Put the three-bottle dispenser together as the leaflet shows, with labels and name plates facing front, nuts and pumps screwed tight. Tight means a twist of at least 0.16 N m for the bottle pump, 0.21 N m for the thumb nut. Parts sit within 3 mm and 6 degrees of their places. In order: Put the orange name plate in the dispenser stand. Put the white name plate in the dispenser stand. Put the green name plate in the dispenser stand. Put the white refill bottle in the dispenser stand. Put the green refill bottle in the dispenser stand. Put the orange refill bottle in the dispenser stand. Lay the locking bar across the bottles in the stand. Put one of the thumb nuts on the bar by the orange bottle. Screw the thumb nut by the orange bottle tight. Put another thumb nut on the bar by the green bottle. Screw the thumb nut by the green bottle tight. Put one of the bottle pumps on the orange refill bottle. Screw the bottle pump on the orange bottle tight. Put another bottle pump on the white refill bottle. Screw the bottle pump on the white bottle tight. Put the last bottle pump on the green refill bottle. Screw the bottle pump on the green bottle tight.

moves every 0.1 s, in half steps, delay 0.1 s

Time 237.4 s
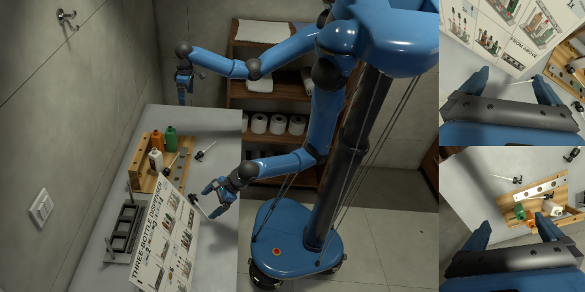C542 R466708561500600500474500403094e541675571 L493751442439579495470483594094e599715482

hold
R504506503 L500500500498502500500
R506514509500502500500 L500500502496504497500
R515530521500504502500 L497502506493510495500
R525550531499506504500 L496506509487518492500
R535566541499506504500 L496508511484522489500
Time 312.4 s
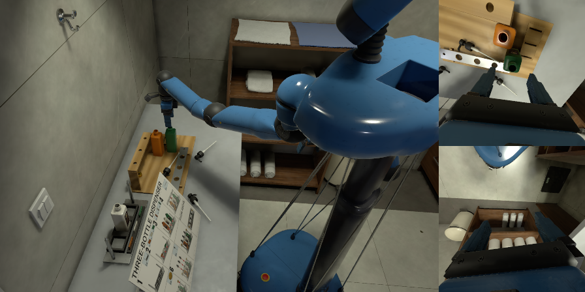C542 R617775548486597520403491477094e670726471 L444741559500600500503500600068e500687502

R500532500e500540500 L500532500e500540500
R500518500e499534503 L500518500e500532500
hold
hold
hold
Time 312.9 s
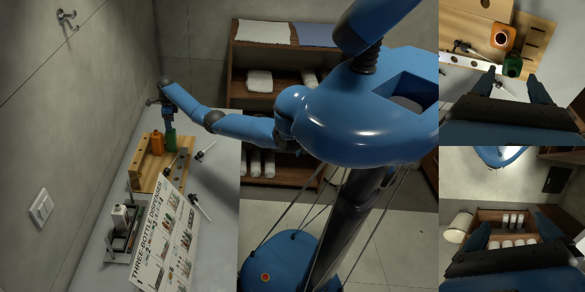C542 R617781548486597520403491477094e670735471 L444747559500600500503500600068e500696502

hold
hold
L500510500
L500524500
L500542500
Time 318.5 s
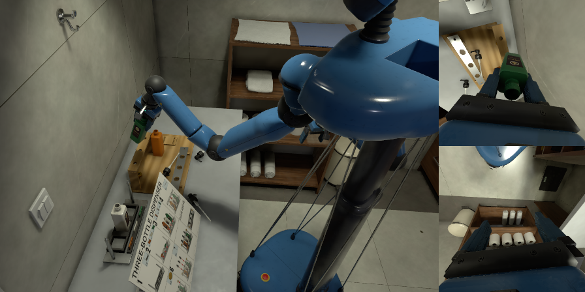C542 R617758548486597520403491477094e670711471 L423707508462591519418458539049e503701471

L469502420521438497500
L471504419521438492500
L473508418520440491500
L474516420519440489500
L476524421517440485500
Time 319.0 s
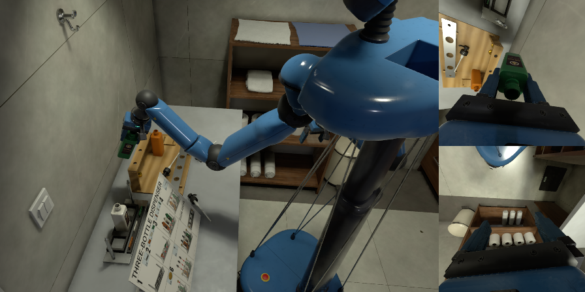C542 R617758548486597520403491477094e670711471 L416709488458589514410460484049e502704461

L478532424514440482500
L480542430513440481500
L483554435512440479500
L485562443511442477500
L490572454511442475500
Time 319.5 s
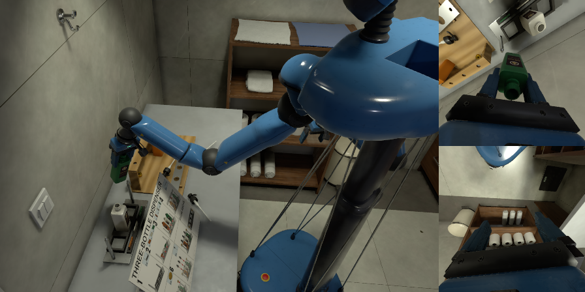C542 R617758548486597520403491477094e670711471 L410721466470595504434483427049e498702453

L494580463509444476500
L498590472506446475500
L500592482504448476500
L502582490501456479500
L502566495500466485500
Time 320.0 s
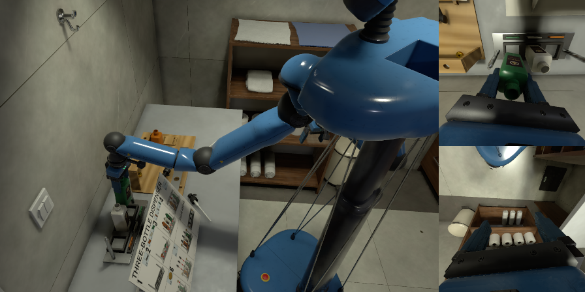C542 R617758548486597520403491477094e670711471 L409746457493600501478499403049e493697449

L503546496500478491500
L504528498500488496500
L502510499
hold
L501500502500500500500
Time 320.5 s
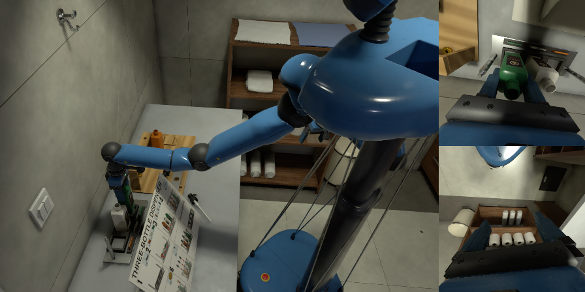C542 R617758548486597520403491477094e670711471 L409755457500600500492500400049e489693449

hold
hold
hold
hold
L500502500
L498506501
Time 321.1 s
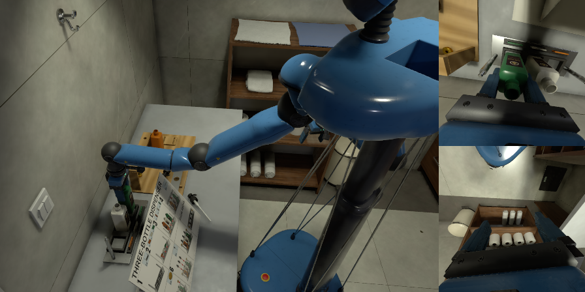C542 R617758548486597520403491477094e670711471 L409755457500600500492500400049e489693450

L498508501
L500508500
L500508500
L500510500
L500510500
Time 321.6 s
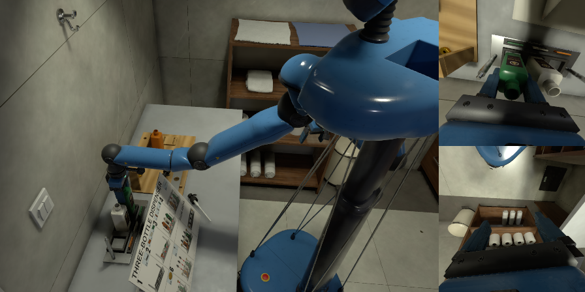C542 R617758548486597520403491477094e670711471 L409758457500600500492500400049e488692450

L502508499
L500508500
L500510500
L500508500
L500508500
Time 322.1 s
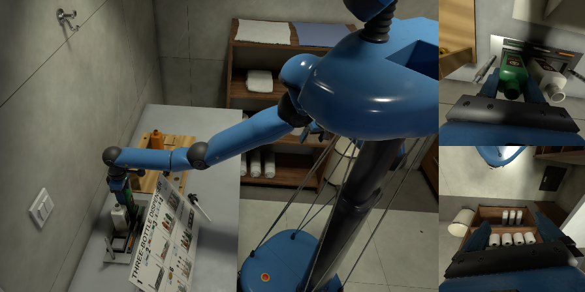C542 R617758548486597520403491477094e670711471 L409761457500600500492500400049e488691450

L500508500
L500506500
L500502500
hold
hold
L502500499500500500511
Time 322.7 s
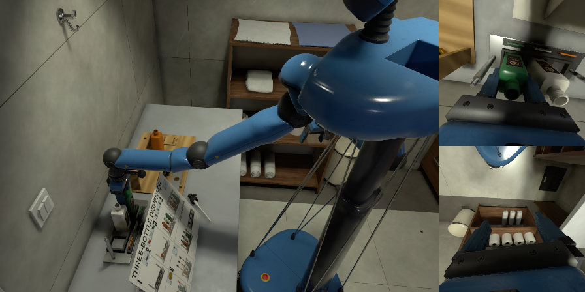C542 R617758548486597520403491477094e670711471 L409762457500600500492500400049e488691450

hold
L500500500
hold
hold
hold
hold
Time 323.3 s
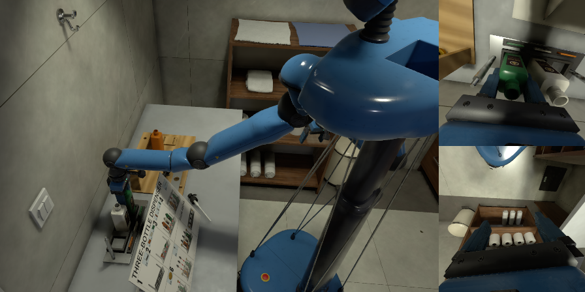C542 R617758548486597520403491477094e670711471 L409762457500600500492500400049e488691450

hold
hold
hold
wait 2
L500488500
L501472502500502500500
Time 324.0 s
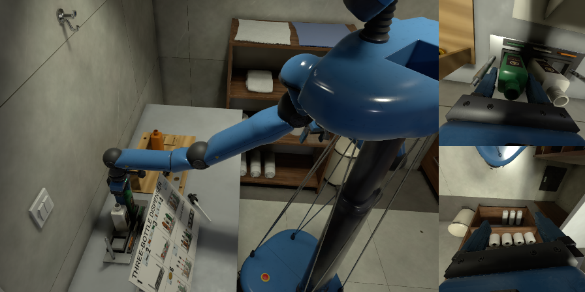C542 R617758548486597520403491477094e670711471 L409762457500600500492500400060e488691450

L498452505501514506500
L499436512500528515503
L502428523499542522500
L504426533497552526506
L505436544495558527500
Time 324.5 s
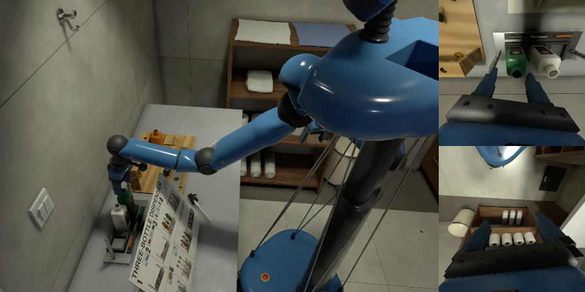C542 R617758548486597520403491477094e670711471 L409746461487599501468497405060e494698450

L505446553494558525503
L507456558491558524500
L509464562489560525500
L510470564489560523500
L510472564486560522500
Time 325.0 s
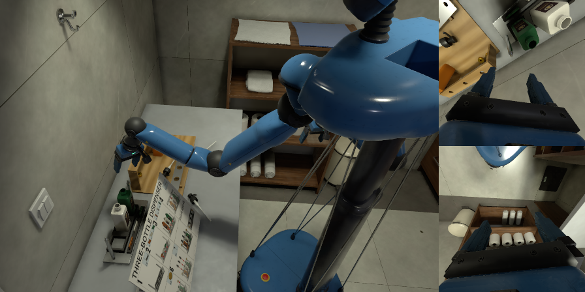C542 R617758548486597520403491477094e670711471 L411733476465594508425477438068e503706455

L513476565484560518500
L513480565483560517500
L513486567481560516500
L515490566479560512500
L516490563478560510500
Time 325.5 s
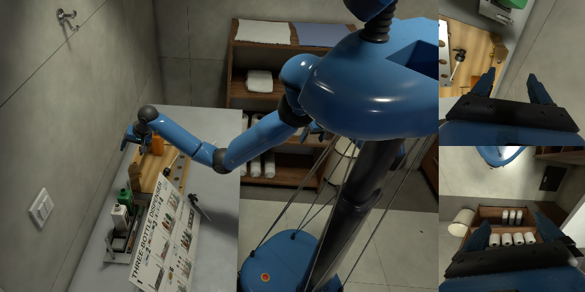C542 R617758548486597520403491477094e670711471 L414728495457589515410457494068e508708460

L517490565477560508500
L517492565477560507500
L517492565476560505500
L519492564475560503500
L519492564476558500500
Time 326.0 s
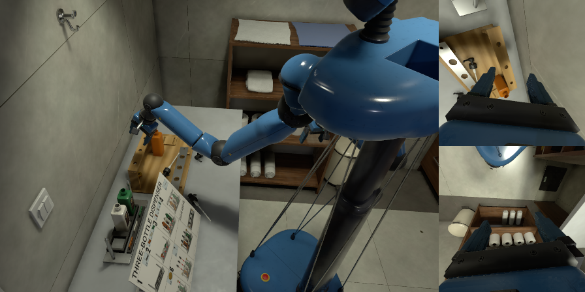C542 R617758548486597520403491477094e670711471 L419725513461590519427458553068e507705468

L520492566475558498500
L521492568472558497500
L521492568474558497500
L521492569473558495500
L521490574473556495500
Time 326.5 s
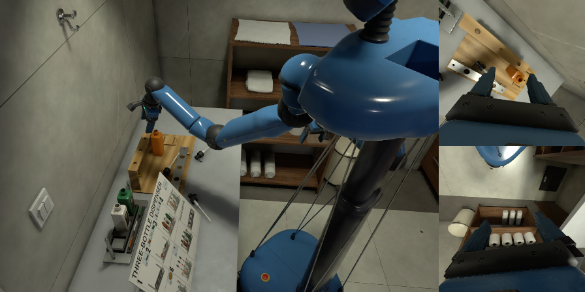C542 R617758548486597520403491477094e670711471 L424723531473595513468478592068e503696480

L521490574475554494500
L520490566480546494500
L516492554485534496500
L511494537490522498500
L506496522495512498500
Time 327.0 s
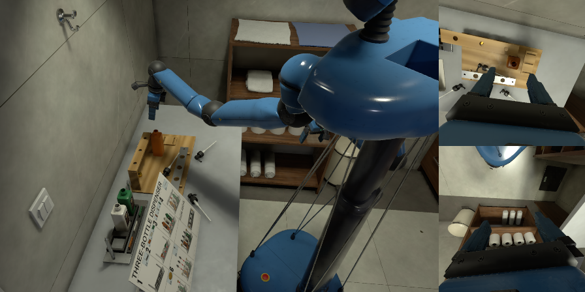C542 R617758548486597520403491477094e670711471 L429721549482598503509499600068e499680495

L504498509
L501498502
hold
hold
L500500500
R500508500e500508500 L500508500e500508500
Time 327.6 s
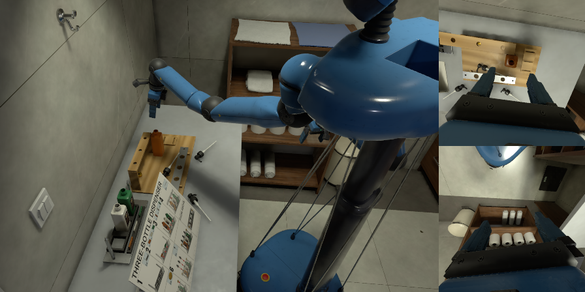C542 R617758548486597520403491477094e670711471 L430721551483598502513500599068e499676497

R500522500e502522499 L500522500e500522500
R500536500e502534499 L500536500e500536500
R500546500e502538499 L500548500e500542500
R500546500e502538499 L500548500e500542500
R500544500e502538499 L500542500e500540500
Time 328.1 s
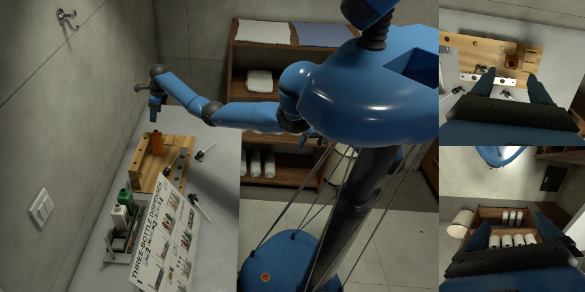C542 R617764548486597520403491477094e670718471 L430727551483598502513500599068e499683497

R502540499e500538500 L500538500e500538500
R501536497e500538500 L502536499e500538500
R499536498e500538500 L502534499e500538500
R500536500e500538500 L500534500e500538500
R500536500e500540500 L500538500e500538500
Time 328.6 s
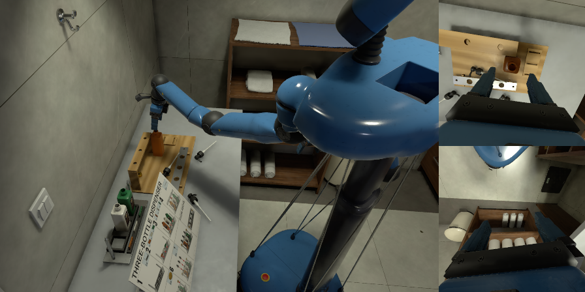C542 R617777548486597519403491477094e670728471 L430740551483598502513500599068e499694497

R500532500e500540500 L500532500e498538501
R500520500e498534501 L500520500e498530501
hold
hold
hold
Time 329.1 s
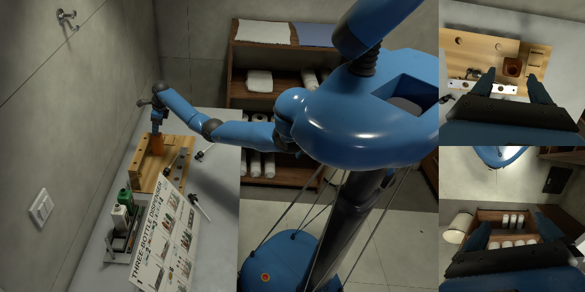C542 R617784548486597520403491477094e670737471 L430747551483598502513500599068e499702497

hold
hold
L500510500
L497522499500502500500
L494540501
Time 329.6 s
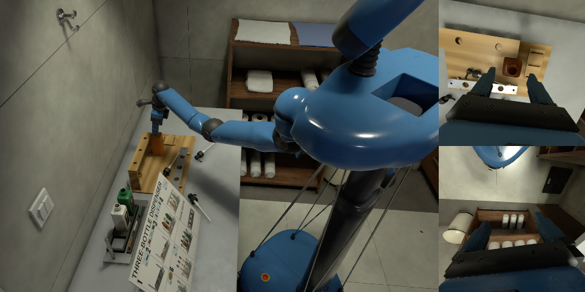C542 R617784548486597520403491477094e670737471 L430748551483598502513500599068e499702497

L492556502
L492554502
L494542501500500500500
L496526500
L497514499
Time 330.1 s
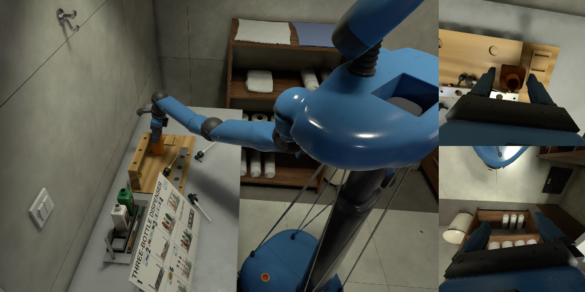C542 R617784548486597520403491477094e670737471 L428759551483599502514500599068e498700497

L498506501
hold
hold
L500500500500500500469
hold
hold
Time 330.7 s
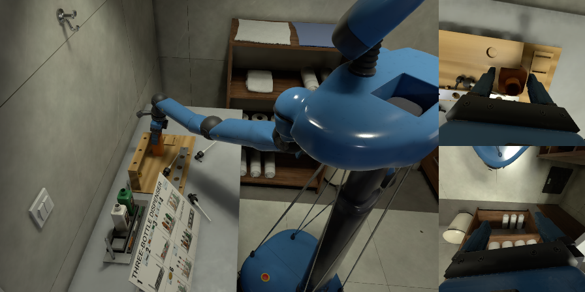C542 R617784548486597520403491477094e670737471 L427763552483599502514500599068e497699497

hold
hold
hold
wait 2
L506496499
L513494499
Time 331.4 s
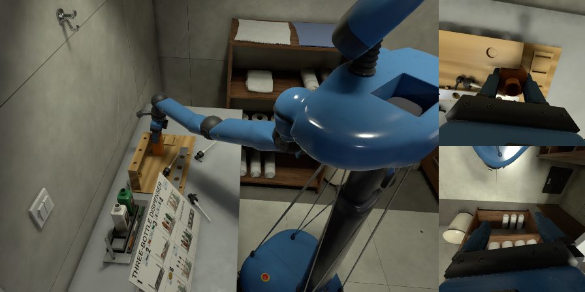C542 R617784548486597520403491477094e670737471 L427763552483599502514500599049e497699497

L516484497
L519478498
L515480500
L510488498
hold
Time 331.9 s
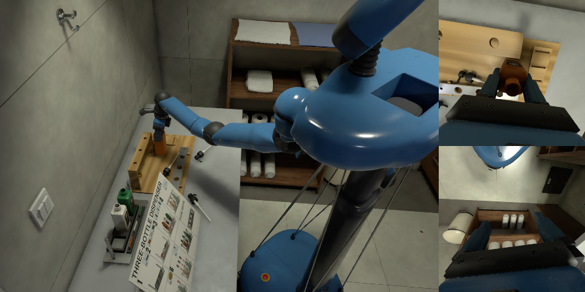C542 R617784548486597520403491477094e670737471 L431759551483598502514500599049e500706496

hold
hold
hold
R502498499
R502490499e500492500 L503490501e500492500
R500478500e500478500 L500476500e500478500
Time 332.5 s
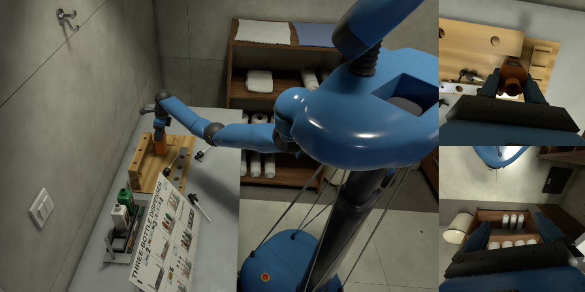C542 R617784548486597520403491477094e670737471 L432758551483599502514500599049e501706496

R500464500e500466500 L500462500e500464500
R500452500e498460501 L500452500e500458500
R500446500e499460503 L502446499e500458500
R500454500e500460500 L502452499e500458500
R500460500e500460500 L500458500e500458500
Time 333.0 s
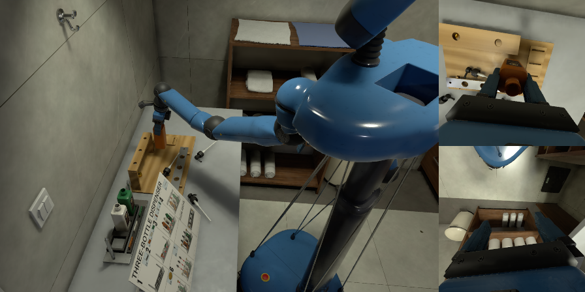C542 R617774548486597520403491477094e670728471 L432749551483599502514500599049e501697496

R500462500e500460500 L500462500e500460500
R500462500e500460500 L500462500e500460500
R500460500e500460500 L500460500e500460500
R502460499e500460500 L500458500e500460500
R502468499e501460497 L500468500e500462500
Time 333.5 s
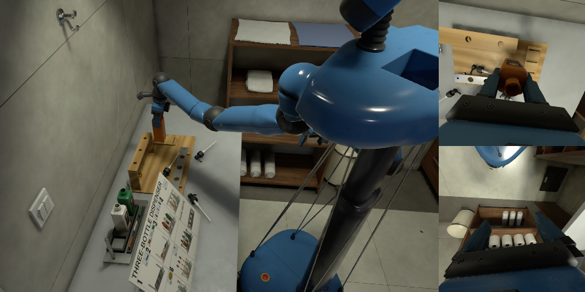C542 R617762548486597520403491477094e670717471 L432736551483599502514500599049e501686496

R500482500e501468497 L500482500e502472499
hold
hold
hold
hold
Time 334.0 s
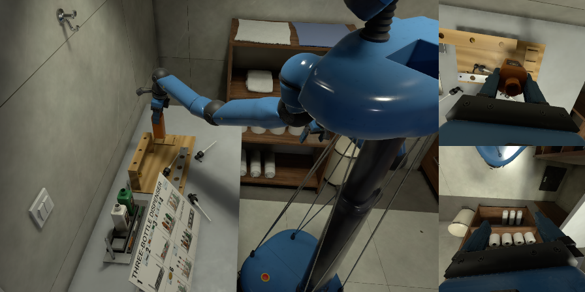C542 R617757548486597520403491477094e670711471 L432732551483598502514500599049e501680496

L501496497
L500486496501498502500
L498474490504494503500
L492460473510484507500
L485452454515472513500
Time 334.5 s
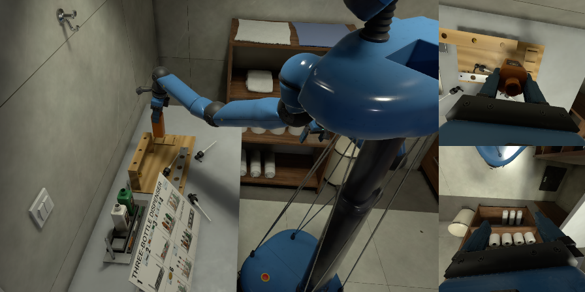C542 R617757548486597520403491477094e670711471 L432730551482598503512499599049e501682495

L481458432523462516500
L476466416527454516500
L474476411530452517500
L475484414532452516500
L474490417535450514500
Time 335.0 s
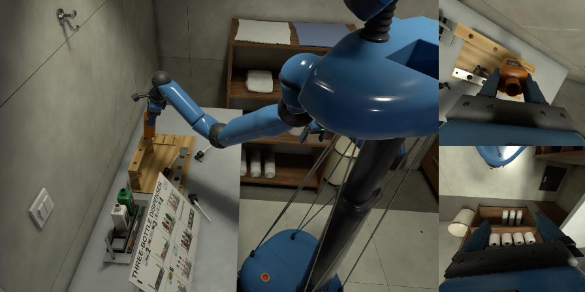C542 R617757548486597520403491477094e670711471 L427719534466593514481479596049e506698481

L474492417537450514500
L477494418537450514500
L478494420538450511500
L477494418538450506500
L479496417538452502500
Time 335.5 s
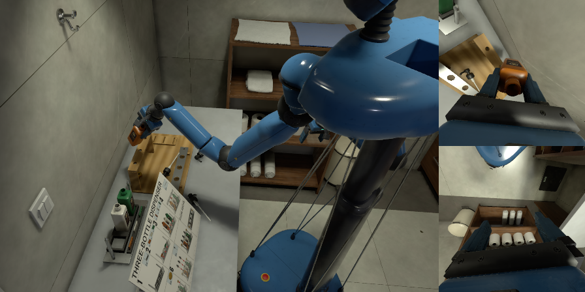C542 R617757548486597520403491477094e670711471 L420717511445581523446445564049e515711465

L479498417538450500500
L478498415536448496500
L481500416532446492500
L483500415529446486500
L485502416526446481500
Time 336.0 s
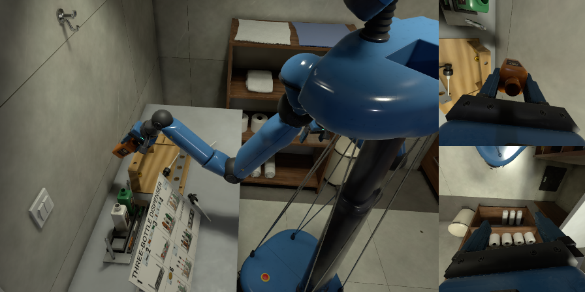C542 R617757548486597520403491477094e670711471 L414716485434573519427432503049e518715455

L485502416525446477500
L486502418521444475500
L489502419518444472500
L492504422516446468500
L493504424515446466500
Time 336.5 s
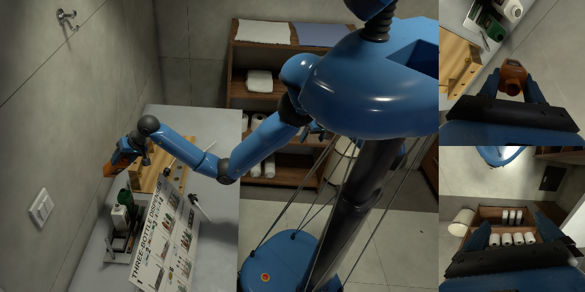C542 R617757548486597520403491477094e670711471 L410717464443582505426451454049e509710450

L493504424512446464500
L493504424509448463500
L495506423509450463500
L495508423508450461500
L493510424506452462500
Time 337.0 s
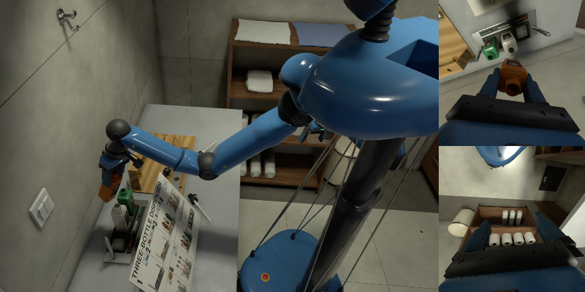C542 R617757548486597520403491477094e670711471 L408719440478597494452484414049e493697443

L493512424505454463500
L495518434503462468500
L496522449502470477500
L499522470501480484500
L502516486502490490500
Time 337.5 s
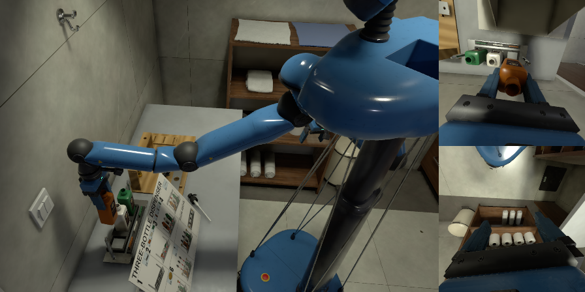C542 R617757548486597520403491477094e670711471 L407724422513599497487499401049e478675433

L503510496500496496500
hold
hold
hold
L500500500
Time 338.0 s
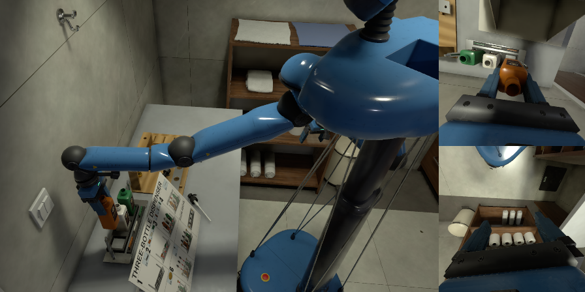C542 R617757548486597520403491477094e670711471 L407726420518598498492500400049e476670432

R500506500e500506500 L500506500e499504498
R500520500e500520500 L500518500e499518498
R500534500e500534500 L500534500e500534500
R500544500e501540497 L500544500e500540500
R500550500e501540497 L500550500e500540500
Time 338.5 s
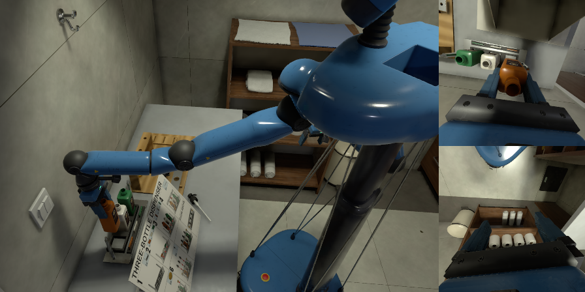C542 R617762548486597520403491477094e670715471 L407731420517598498492500400049e476674431

R502546499e501540497 L500544500e500540500
R502542499e500540500 L500540500e500542500
R500538500e500540500 L500538500e500540500
R500538500e500540500 L500538500e500540500
R500540500e500540500 L500540500e500542500
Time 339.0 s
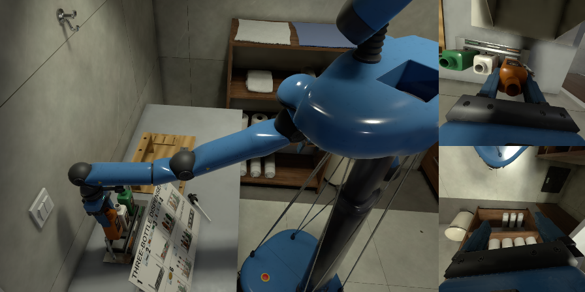C542 R617775548486597520403491477094e670726471 L407744420518598498492500400049e476685432

R500540500e500540500 L500540500e500542500
R500538500e500540500 L500536500e500540500
R500528500e498540501 L500528500e500540500
R500514500e498530501 L500514500e500528500
hold
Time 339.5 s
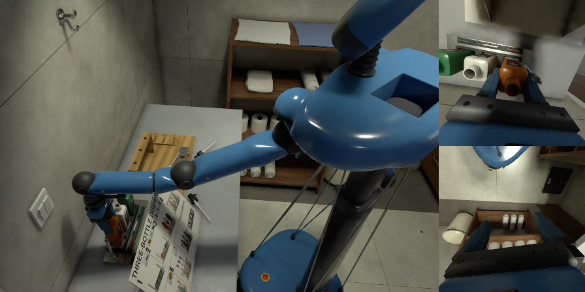C542 R617785548486597520403491477094e670737471 L407754420517598498492500400049e476696432

hold
hold
R502502499
hold
L502502499
L503504501501498502500
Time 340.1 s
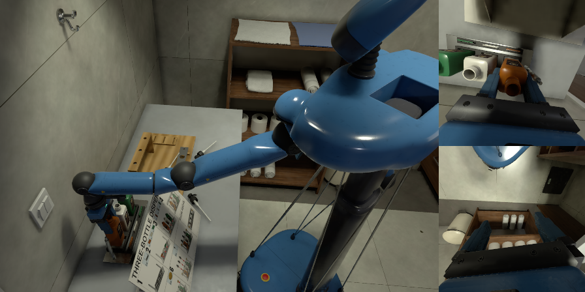C542 R617785548486597520403491477094e670739471 L407754420518598498492500400049e476697432

L503508501
L500510500
L500508500
L500508500
L500510500
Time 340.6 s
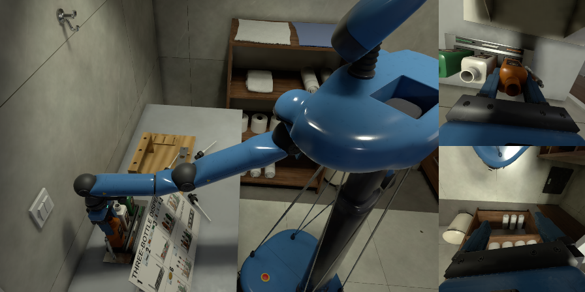C542 R617785547486597520403491477094e670739471 L407756420517599499493500400049e476699431

L500510500
L500510500
L501510502
L500508500
L500510500
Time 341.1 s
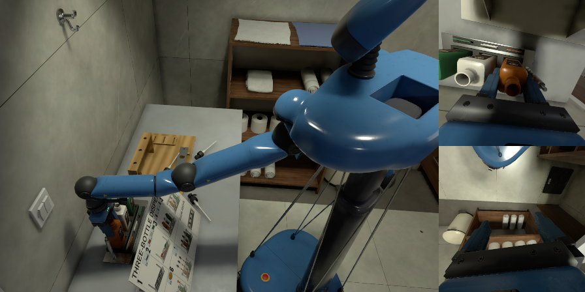C542 R617785547486597520403491477094e670739471 L407759420517599499493500400049e476699431

L500510500
L500510500
L500506500
hold
hold
